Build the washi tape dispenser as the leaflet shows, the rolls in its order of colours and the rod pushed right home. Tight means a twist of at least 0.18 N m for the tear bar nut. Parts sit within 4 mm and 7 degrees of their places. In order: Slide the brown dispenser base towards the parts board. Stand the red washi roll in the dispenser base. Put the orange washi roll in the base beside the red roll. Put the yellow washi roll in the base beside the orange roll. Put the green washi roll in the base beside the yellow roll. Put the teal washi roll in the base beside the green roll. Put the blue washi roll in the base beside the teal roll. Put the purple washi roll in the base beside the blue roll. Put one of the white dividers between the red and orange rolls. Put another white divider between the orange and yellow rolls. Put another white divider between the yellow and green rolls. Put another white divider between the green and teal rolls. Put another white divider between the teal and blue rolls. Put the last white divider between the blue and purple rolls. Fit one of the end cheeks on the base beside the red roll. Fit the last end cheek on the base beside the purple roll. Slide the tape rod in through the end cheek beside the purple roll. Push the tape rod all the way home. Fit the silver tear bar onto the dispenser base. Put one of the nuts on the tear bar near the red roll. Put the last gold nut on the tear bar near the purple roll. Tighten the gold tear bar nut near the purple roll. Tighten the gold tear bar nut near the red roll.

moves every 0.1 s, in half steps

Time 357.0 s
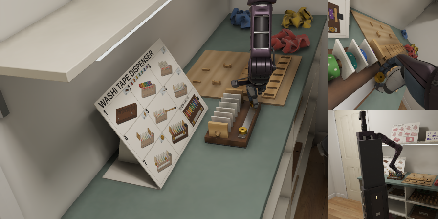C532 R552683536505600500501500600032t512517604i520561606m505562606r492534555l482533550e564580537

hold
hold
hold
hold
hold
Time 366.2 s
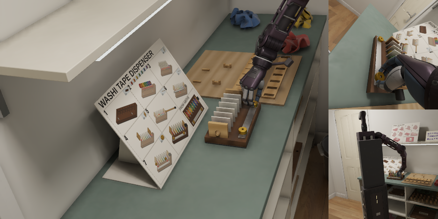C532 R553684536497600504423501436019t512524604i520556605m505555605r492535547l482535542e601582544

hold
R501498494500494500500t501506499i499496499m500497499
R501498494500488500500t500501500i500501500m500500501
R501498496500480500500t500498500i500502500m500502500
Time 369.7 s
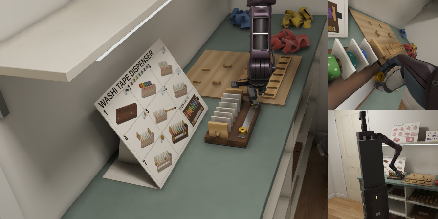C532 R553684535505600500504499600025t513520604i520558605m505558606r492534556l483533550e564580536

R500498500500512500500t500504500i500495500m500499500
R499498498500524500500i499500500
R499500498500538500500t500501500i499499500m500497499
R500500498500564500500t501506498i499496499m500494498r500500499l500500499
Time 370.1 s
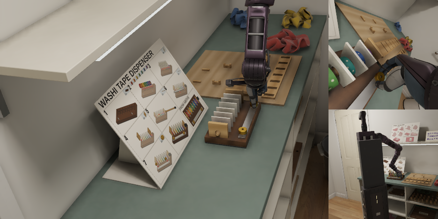C532 R552684536505600499522500598023t513522605i520557606m505557606r492534556l483533550e563581536

R500498498500588500500t501512497i499492498m500491497r500500497l500500498
R500498498500598500500t502514496i499492498
R500498498500602500500t502514496i499492498m499492497l501500498
R500498498500602500500r500500498l501500498
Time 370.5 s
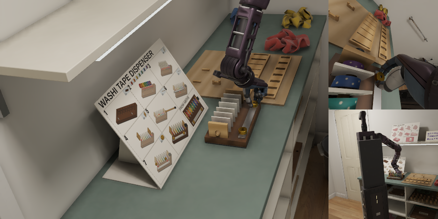C532 R552684536503600496580500560019t512523604i520555605m506555605r492534553l483533548e563582534

R500498498500600500500r500500498
R502498499500600500500r500500498l500500498
R502498499500600502500
R502498499500600502500r499500498l500500498
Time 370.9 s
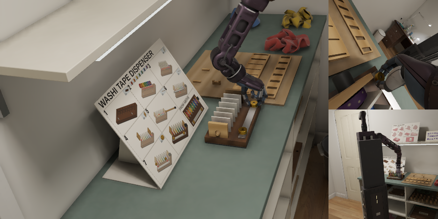C532 R552684536499600495599500488019t512524604i520555605m505554605r492534551l483533546e565585534

R503498497500600500500
R501498496500600500500r500500498
R500498498500594500500
R500498498500558502500
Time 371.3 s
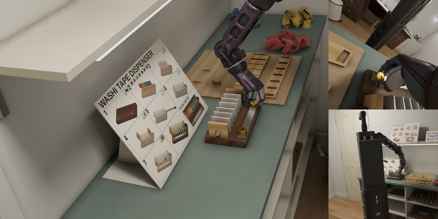C532 R552684536497600497565500424019t512523604i520555605m505554605r492534549l482533544e570587535

hold
R500498498500502500500
hold
hold
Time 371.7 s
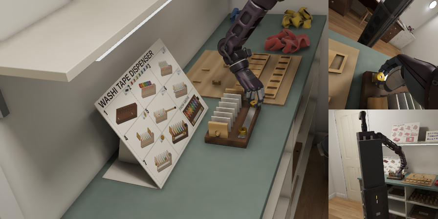C532 R552684536496600497558500419019t512523604i520555605m505554605r492534549l482533544e572587536

hold
hold
R501496496
hold
hold
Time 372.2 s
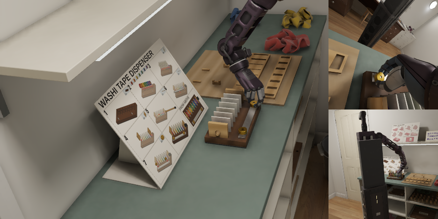C532 R552684536496600497558500419019t512523604i520555605m505554605r492534549l482533544e572586536

R501496496500496500500t502511497i499494498m500495498r500501499l500501500
R503496497500490500500t501504499i500498499m500498499r500500499
R503496497500480500500t500499500i500501500m500501500r500499500l500499500
R501496496500468500500t500497500i500504500m500503500r500499501l500499500
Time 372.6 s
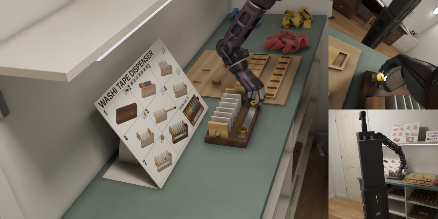C532 R552684536496600497567500426022t513521604i520556605m505555605r492533548l482533544e571586536

R501498496502444500500t500496500i500506500m500505500e486504490
R501500496500422500500t500495500i500506500m500507500r500500502l500500502
R499500496500414500500i500503500m500505500r500501504l500500503
R499498498502412499500t500499500l500500505
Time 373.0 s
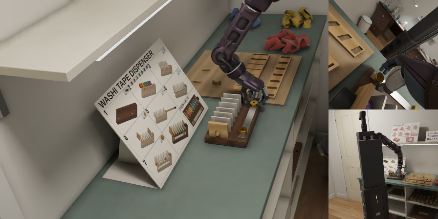C532 R553684535498600495597500474033t513516604i520562605m505562605r492534551l482532546e567586534

R499498498500410498500r500500503l500501503
R498498500500412500500l500501502
R500498498500412500500r499500502l500500501
R500498498500418500500r499500502
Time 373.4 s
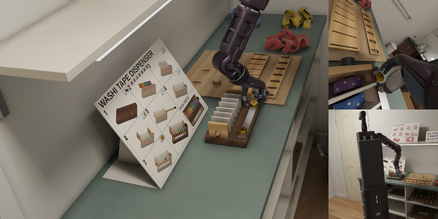C532 R552683535502600495592500540032t513517604i520562605m505562605r492534554l482533549e564583534

R499498498502448500500
Rr500500501
hold
hold
hold
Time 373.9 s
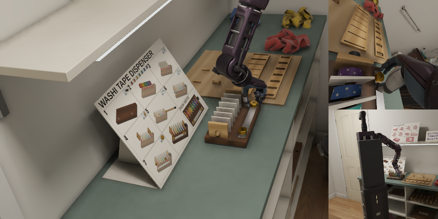C532 R552683535502600496585500553032t513517604i520562605m505562605r492534555l482533550e563583534

hold
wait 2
R500500498501502496500t500512500i500488500m501488500
R499502498502506492500
R499502498501508494500t500503500i499497500m500498500
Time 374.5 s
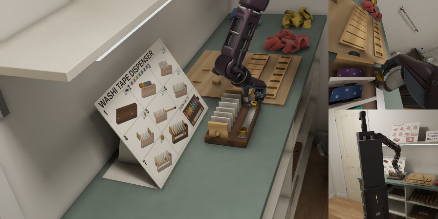C532 R552684536504600497586498552022t513522605i521556606m505556606r492534555l482533550e563584533

R499500498500510498500t501512496i498495497m499497497r500500499l501500499
R499500498500516500500t503524490i497489495m499490494r500500497l501501498
R501500496500526500500t504531486i498484494m499485493e493502496
R500498498502552500500t504529487l501500498
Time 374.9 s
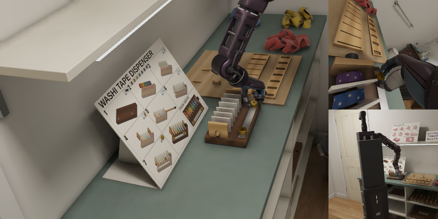C532 R552684535506600496592496539018t512525604i520556605m505555604r492534553l482533548e562584532

R502498499500570500500t504529487i497482494m500485494r500500498l500500498
R502498499500550500500r500500498
R500498498500520500500t504529486r500500498l500500498
R501498496
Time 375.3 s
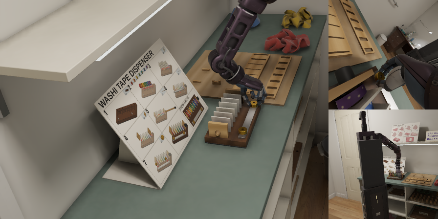C532 R552684536504600495600496506018t512525604i520556605m505555605r492533551l482533546e563586532

Rr500500498l500501498
R501498496500502500500
R500498498500514500500
R502498499500528500500r500501499l500501499
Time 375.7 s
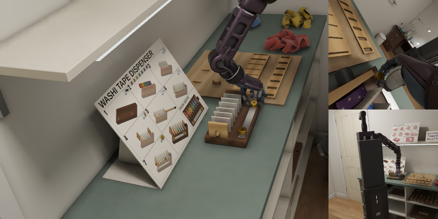C532 R552684536504600495600496501018t513525604i520556605m505555605r492533549l482534544e563586532

R502498499500534500500
R503498497500536500500
R501498496500536500500
R501498496500536500500r500501499
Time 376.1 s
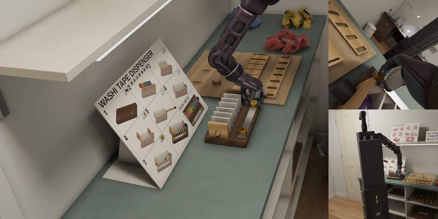C532 R552684536503600494597496475018t513525604i519556605m505554605r492534548l482535543e564587531

R501498496500536500500
R500498498500536500500
R502498499500536500500
R503498497500536500500t503523491i499486496m499490496r500501499l500500499
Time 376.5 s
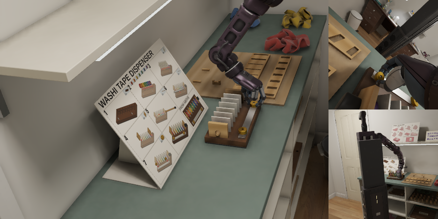C532 R552684536501600493586496450018t512525604i519556605m505555605r492535548l482535543e566588531

R501498496500536500500t503521492i499487496m499491496
R501498496500536500500t504525490i499486495m499489495
R501498496502536500500t505528488i498485494m500488494
R503498497502536500500t505525490i498486495m500490496
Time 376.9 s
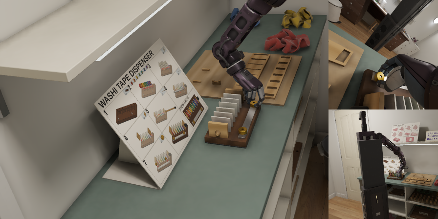C532 R552684536499600493570496428017t510525604i521555605m505554604r492536547l481535542e568589532

R503498497500536500500t507527488i497485495m500489495
R503498497500536500500t508530486i496484494m500487494
R503498497500536500500t509530486
R503498497500536500500t510530486
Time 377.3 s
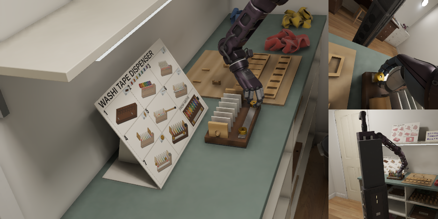C532 R552684536498600494548496412016t508525603i520554605m506554604r492536547l481535542e572589534

R503496497500538500500
R503498497500536500500
R503498497500536500500t512531485
R503496497500536500500
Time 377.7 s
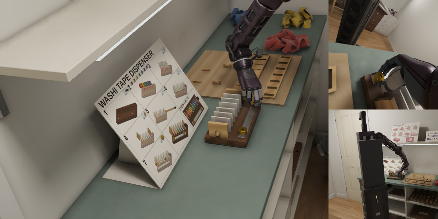C532 R552684536496600495522496403016t507525603i520554605m506554604r492536547l481535542e576588537

R503498497500536500500
R503498497500536500500t514531485
R503498497502528500500
R500498498502518500500
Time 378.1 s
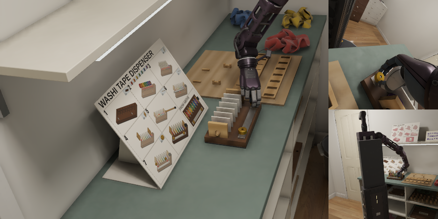C532 R552684536495600496498496400016t507525603i520554605m506554604r492536547l481535542e582586540

R500498498500500500500
Rt515531485i497483494m498487494
hold
hold
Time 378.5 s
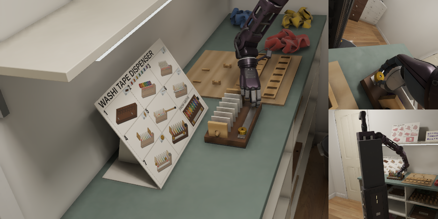C532 R552684536495600496498495400016t509526603i520556605m505552604r492536547l481535542e581586540

Rt514531485i497481493m499489496
Rt511529485i497479491m500496499
R507498496500504500500t509528485i496476490m500503502
R507498496502516500500t508527486m500506503
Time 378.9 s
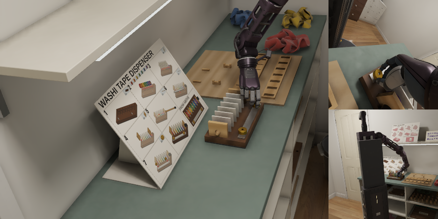C532 R552684536495600496497495400010t515529603i519559606m504544601r492536547l481535542e582586540

R507496496502526499500
R512496495500532498500t503521490i502481493m500492496
R508500494498534500500t500515492i502495499m500489495
R507502496498534500500i502493498
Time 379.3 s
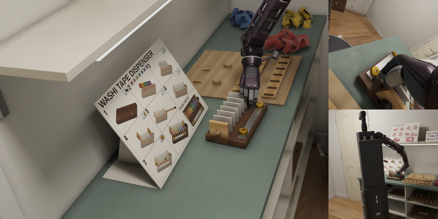C532 R552683536493600498476496403000t518542599i516544602m504541600r492537547l481535542e587583543

R507504496499532498500i501491497m500496499
R498500500500488500500t499513494m500500501
Rm500500501
hold
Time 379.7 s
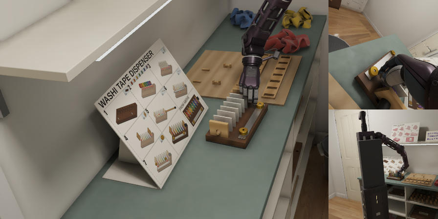C532 R552683536493600498475496403000t517545598i519548605m504538599r492536547l481535542e587583543

hold
hold
R503482497t496484506i500501500m501512506r500497509l501498508
R503468497
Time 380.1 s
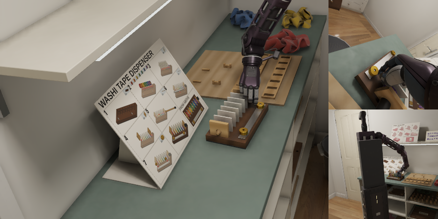C532 R552682536493600498475496403000t516543600i520549605m504540601r492535548l482534544e587582544

R501464496i500501501
R499468496i500501500r500500502l500500502
R497478497
R499492498
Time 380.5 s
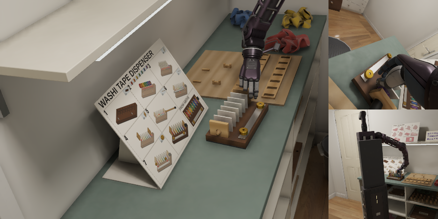C532 R552676536493600498475496403008t513529605i520550605m505549605r492533555l482533550e588575548

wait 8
R499498498
hold
hold
R499500498
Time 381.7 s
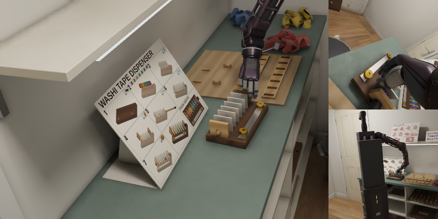C532 R552675536493600498475496403008t513529605i520550605m505549605r492533555l482533550e588575548

hold
R503500497t500494500i500506501m500506500
R510502492502500499500t500487500i500513501m500514500
R518504486505500497500i500512500
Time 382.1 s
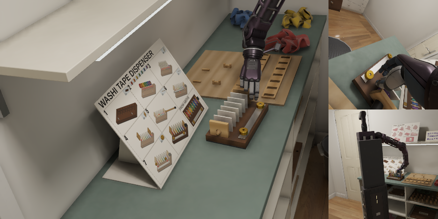C532 R553676535494600499475497403025t513521605i520558606m505558605r492533555l482533550e588575548

R523506483505500497500t500492500
R521506483505500497500
R513504489
hold
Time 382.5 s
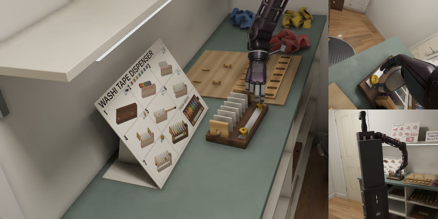C532 R557677533495600501475500403035t513516605i520563605m505563605r492533555l482533550e589574549

hold
hold
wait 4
R500512498
R500524498
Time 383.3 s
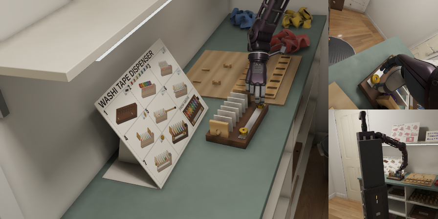C532 R557679533495600501475500403035t513516605i520563605m505563605r492533555l482533550e589575548

R499528498
R501526496
R499516496
hold
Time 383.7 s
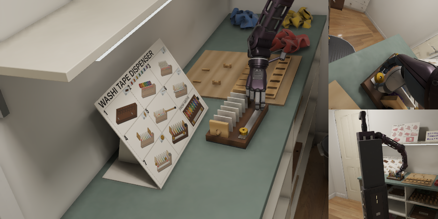C532 R557684533495600501475500403035t513516605i520563605m505563605r492533555l482533550e589581545

hold
R500498498
R500498498502498500500t500502500
R500498498502488500500t500501500i500499500m500498500
R500498498500478500500
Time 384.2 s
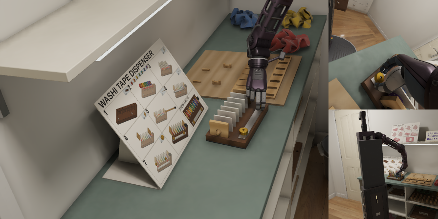C532 R557684533495600502481501402033t513517605i520562605m505562605r492533555l482533550e589580545

R499498498500470500500
R499500498500466500500
R499500498500464498500
R499498498500460498500
